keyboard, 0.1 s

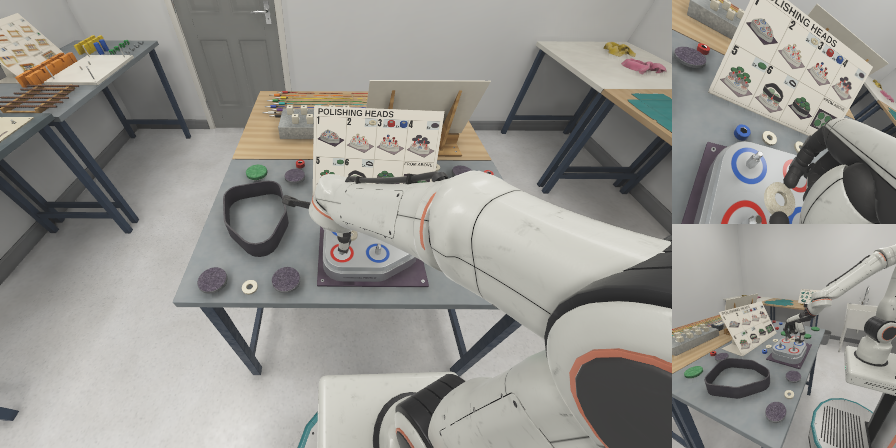R 43 592 481, 1 100 1, 42 -2 91, 18, tips 24 39 154, 25 94 156, 9 63 92, -14 60 82, -31 58 74. Base. Camera 713, 0 75 66, 100 0 0

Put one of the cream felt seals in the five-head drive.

> a10 f2 s5 e1 x15
